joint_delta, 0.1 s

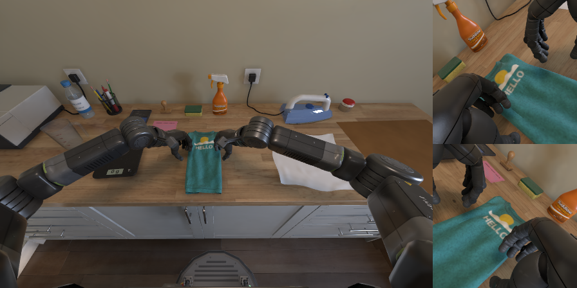R joints 62 34 -73 107 47 -61 49, 470 -19 987, -4 19 -98, 89 46 5, 36, tips 15 22 124, 21 73 126, 4 73 125, -13 72 122, -27 74 109. L joints 54 48 -63 110 56 -58 34, 470 124 985, -5 -18 -98, -89 45 -4, 36, tips 15 -21 124, 21 -72 125, 4 -72 125, -12 -73 122, -27 -75 110. Torso joints 390. Base. Head 0 48. Camera 71 0 1480, 67 0 -74, 0 -100 0

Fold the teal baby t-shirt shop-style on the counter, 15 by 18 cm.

R481472499472465513526500t500500500i500500500m500500500r500500500l500500500 L487471494479467508525500t500500500i500500500m500500500r500500500l500500500 B500500500 E499499
